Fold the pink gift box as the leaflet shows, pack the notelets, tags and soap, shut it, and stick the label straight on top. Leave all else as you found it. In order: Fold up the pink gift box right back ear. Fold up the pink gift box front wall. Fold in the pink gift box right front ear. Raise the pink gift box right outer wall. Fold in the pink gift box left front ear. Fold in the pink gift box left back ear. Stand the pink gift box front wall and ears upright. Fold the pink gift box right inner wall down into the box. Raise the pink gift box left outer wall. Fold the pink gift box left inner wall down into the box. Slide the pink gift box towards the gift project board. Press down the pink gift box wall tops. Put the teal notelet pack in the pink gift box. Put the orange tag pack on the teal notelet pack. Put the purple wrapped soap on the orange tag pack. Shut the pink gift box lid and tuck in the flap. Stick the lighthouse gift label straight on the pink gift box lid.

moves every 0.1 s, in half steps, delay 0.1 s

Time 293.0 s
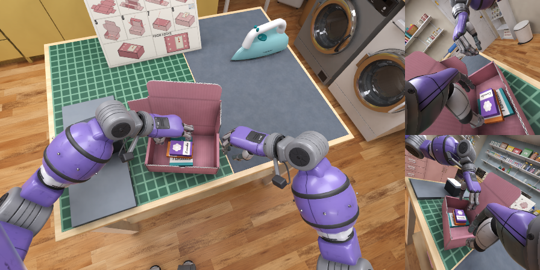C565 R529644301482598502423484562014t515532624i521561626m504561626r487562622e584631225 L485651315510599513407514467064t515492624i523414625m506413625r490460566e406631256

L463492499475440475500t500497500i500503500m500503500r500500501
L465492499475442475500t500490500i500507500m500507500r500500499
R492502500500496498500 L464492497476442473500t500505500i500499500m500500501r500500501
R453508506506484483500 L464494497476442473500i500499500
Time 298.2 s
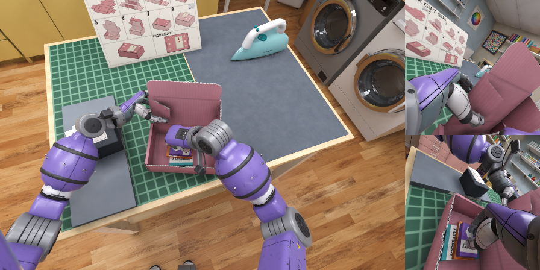C565 R491664313505599514409499541014t515532625i521561625m504561626r487562622e559641249 L479647340593537496496500400062t516494624i523417625m506417626r490460566e410643247

L504500534t500495500
L499502527t500494500
Rt501499500 L499502518
Lt500493500
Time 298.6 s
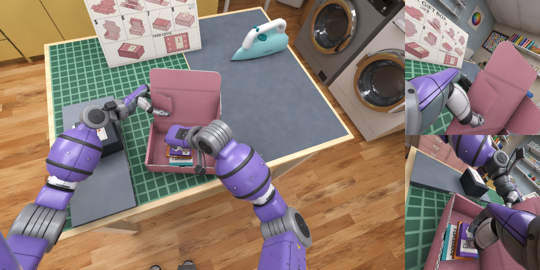C565 R491664313505599514409499541014t515533625i521562625m504561626r487562622e559641249 L480647346593537496496500400062t516494624i523417625m506417626r490460566e414639252

L500500508t500492500
Lt500491500
L499502489t500490500
L496502466
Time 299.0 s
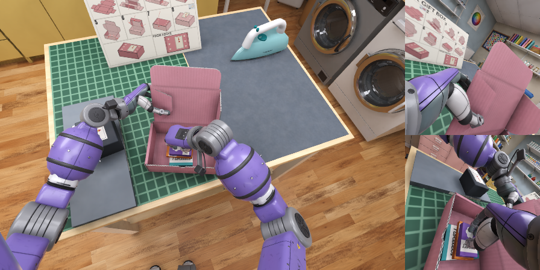C565 R491664313505599514409499540014t515532624i521562625m504561626r487562622e559641249 L480647346593537496496500400060t515492624i523417625m506417626r490460566e414639252

Ri501509503 L482502448500496500500t501491500e451532456
L466502442500492500500e438532445
L446502447500482500500e436534436
Rt499500500 L432502460500472500500t500498501e448534429
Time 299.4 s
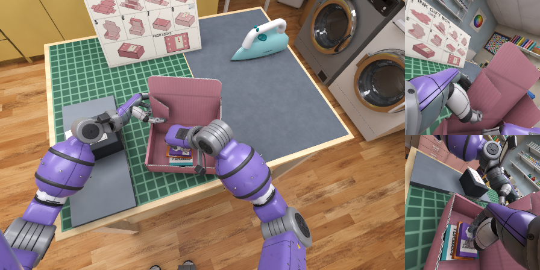C565 R491664313505599514409499540014t516532624i521561626m504561626r487562622e559641249 L476647336593538501501500400053t516485624i523417625m506417626r490460566e406644245

L425502470498470500500t499500501e455528435
L429500478498480500500t499504500
L450502487500488500500t499505500
Ri501510501 L476500496t500505500
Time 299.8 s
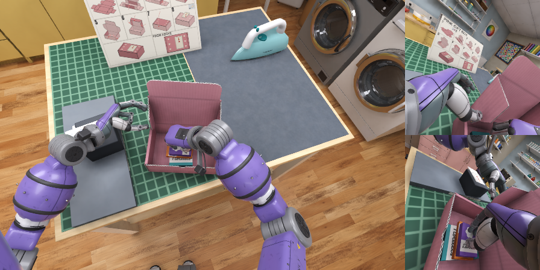C565 R491664313505599514409499540014t515532624i521561626m504561626r487562622e559641249 L460647330591538518519500402055t515487625i523417625m506417626r490460566e395650230

Lt500503500
hold
hold
hold
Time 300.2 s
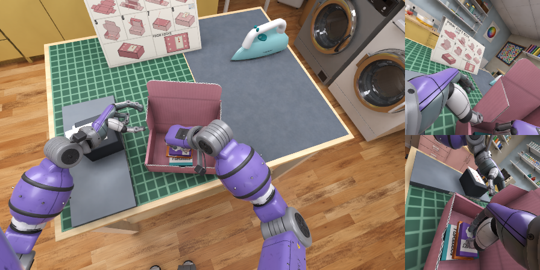C565 R491664313505599514409499540015t515532624i521562625m504561626r487562622e559641249 L460646330591538518520500402058t515490625i523417625m506417626r490460566e395650230

Ri501508502 L498502501
L498504501
hold
hold
Rt500501500
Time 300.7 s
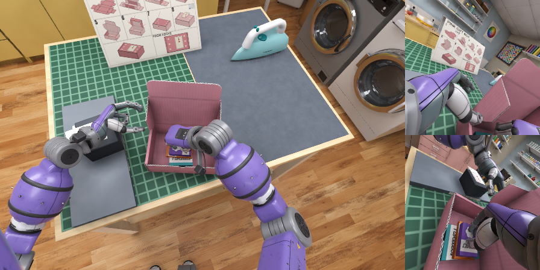C565 R491664313505599514409499541015t515532624i521562625m504561626r487562622e559641249 L459647330591538518520500402058t515490625i523417625m506417626r490460566e395650230

hold
R502512499t501496500i501512502m500504500r500504500 L496500493499502506500t500504500i500496500m500496500
R502500499t501489500i501519501m500510500r500510500 L485494463495506526500t500510500i500490500m500490500
R501476494t500484500i501526500m500514500r500510500 L477492438492512546500t500510500i500490500m500490500
R500436477500502500500i500525499m500512500r500511500 L483496436492514556500
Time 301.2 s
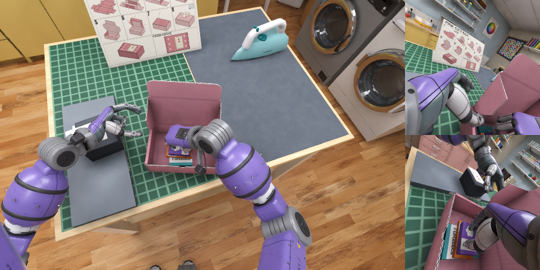C565 R491663313506599513409500540036t515523625i522579626m504570626r487570622e559640250 L456647323584553514516501401074t515498625i523408625m506408626r490460566e389647228

R501400465501510504500i499504499r500508500 L501502449491514558500
R505390466500526516500i499492500 L519508466491514558500
R508390475501540529500i499489500 L530516479492514554500
R511394482501550535500 L539530485492510546500
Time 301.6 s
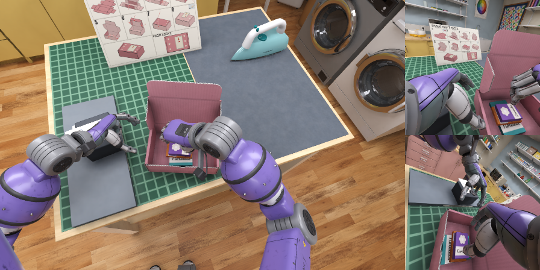C565 R491641307497599514417490555047t515516624i521580626m504577626r487578622e562637251 L458649315557582503506499400079t515500625i523406625m506406626r490460566e387641236

R512392487502556540500e497504497 L540534488495508536500
R515396500502556542500i500499500e486506507 L524522494
R516402519504556540500 L509508498499502506500
R520408544504556540500
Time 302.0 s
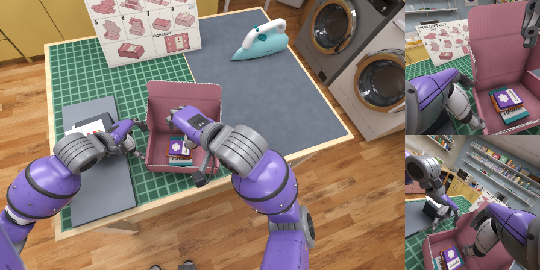C565 R493621306477595520446471579046t515516624i521578625m504577626r487578622e561637251 L463654313544590499503498400079t515500625i523406625m506406626r490460566e392640241

R522414566502556540500 L500500502
R524418574502554540500
R521430580504548534500
R515460593503532521500
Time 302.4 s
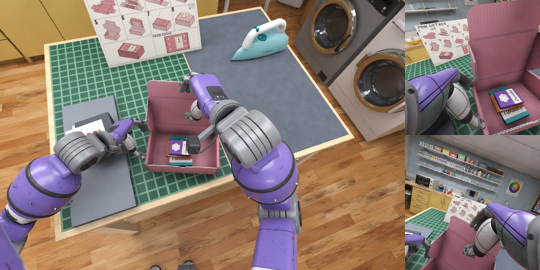C565 R498601322461585535495460591046t515516624i521577625m504577626r487578622e553634261 L463654313543590499503497400079t515500625i523406625m506406626r490460566e392640241

R509486593501518511500
R505502559
R501504521
hold
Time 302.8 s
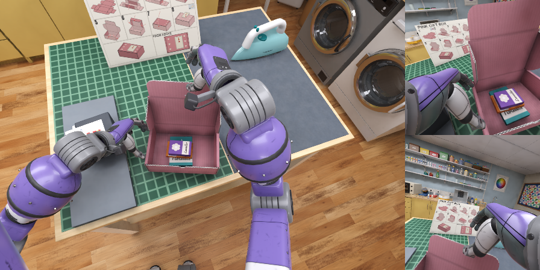C565 R499599335459583539504460591046t515516624i521577625m504577626r487578622e549631264 L463654314543590499503497400079t515500625i523406625m506406626r490460566e392640241

hold
hold
R500528498506500500500t500501500i500499500m500498500r500499500 L506510500
R501554496513498499500t500505500i500495500m500494500r500495500 L511518497
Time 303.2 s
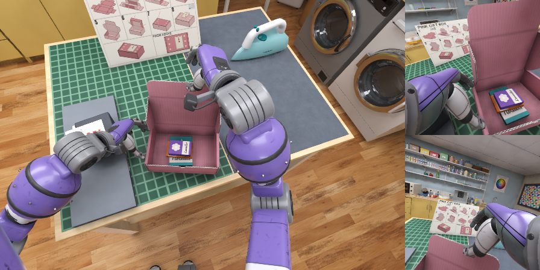C565 R499599335459582539504459591046t515516624i521577625m504577626r487578622e549632264 L463654313543590499503497400079t515500625i523406625m506406626r490460566e392640241

R500558498 L511522497
R502546500t500505500i500495500m500494500r500495500 L504522499
R500530502t500504500i500495500m500494500r500495500 L500522500
R500518500t500504500i500495500m500494500r500495500 L498520500500498500500
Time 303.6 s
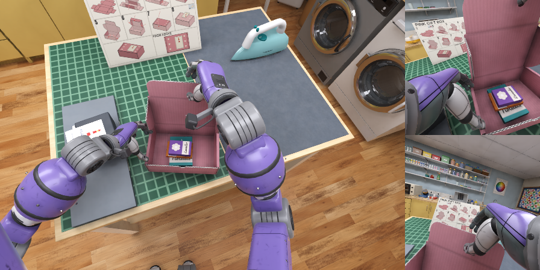C565 R499611334459581543503454589034t515522625i521571625m504569626r487572622e551640255 L464658313544590499503497400080t516501625i523406625m506406626r490460566e393642240

R500508500t500504500i500495500m500494500r500495500
Rt500505500i500495500m500494500r500495500 L500518498
Rt500505500i500495500m500494500r500495500 Lt497499500
Rt500505500i500495500m500494500r500494500
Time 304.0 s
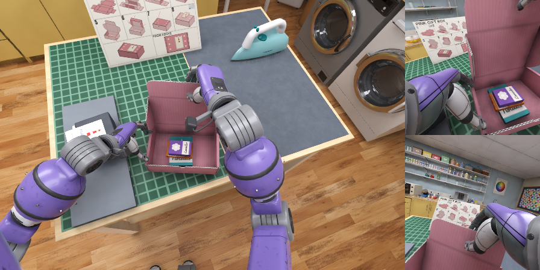C565 R499612334459581543503454589021t515527625i521565625m504561626r487565622e551641255 L464658313544590499503497400081t517502624i524406625m506406626r490460566e393642240

Rt500505500i500495500m500494500r500494500 Lt496498500i499499500
Rt500505500i500495500m500494500r500494500
Rt500505500i500495500m500494500r500494500 Lt495498500
Rt500505500i500495500m500494500r500494500
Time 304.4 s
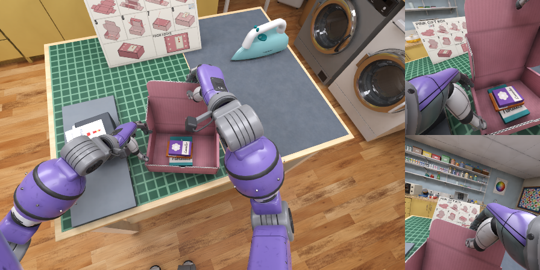C565 R499612334459581543503454589009t515533625i521558626m504554626r487558622e551641255 L464658313544590499504497400081t517502624i524406625m506406626r490460566e393642240

Rt500505500i500494500m500496499r500494500 Lt495497500
Rt500506500i500494500r500495500 Lt494497500
Rt500502499
Rt501514495i500493497m500495498r500494500 Li499499500
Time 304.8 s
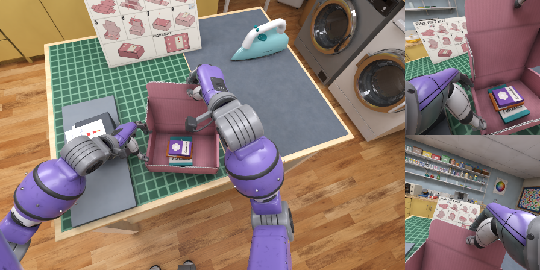C565 R499611334459581543503454589002t515536625i521554627m504551626r487551622e551641255 L464658313544590499504497400081t517502624i524406625m506406626r490460566e393642240

Rt503526488i499486493m500492496 Lt494497500
R500502498502500500500t504535482i499481489m501490494 Lt493496500
R498500475506500500500t504533483i498482490r502494497
R498502452513502499500i499481491m501489494
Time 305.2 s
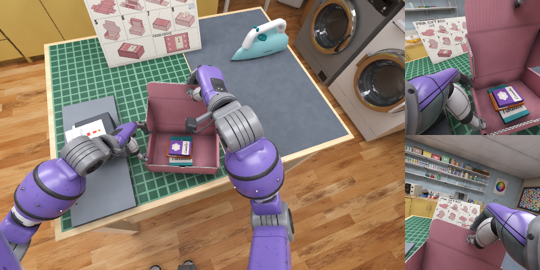C565 R499612332460580544503453588000t516539623i520553625m506550625r487548623e552642253 L464658313544590499504497400081t516502624i523406625m506406626r490460566e393642240

R498508452523502500500t503531484 Lt493496500i500498500
R500514469529500499500i497482491
R499518489529498499500m497488494 Lt493496500
R499524504527500499500
